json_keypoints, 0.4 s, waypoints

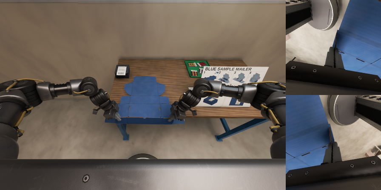R 399 -176 58, -19 39 -90, -98 0 20, 2. L 404 156 58, -20 -38 -90, 98 -2 -21, 2. Base. Head 0 54. Camera 124 0 711, 59 0 -81, 0 -100 0
{"right": {"points": [421.9, -223.1, 166.4, 410.0, -176.4, 56.0, 388.7, -176.4, 60.4]}, "left": {"points": [428.3, 200.7, 166.8, 414.9, 155.4, 56.0, 393.6, 155.8, 60.5]}, "base": [0.0, 0.0, 0.000], "head": [-0.001, 0.944]}

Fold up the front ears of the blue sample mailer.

{"right": {"points": [495.9, -220.7, 130.5, 431.4, -174.8, 39.7, 416.2, -174.7, 52.8]}, "left": {"points": [501.0, 197.3, 129.0, 434.4, 153.5, 38.7, 419.4, 153.8, 51.9]}, "base": [-0.1, 0.0, 0.001], "head": [-0.004, 0.944]}
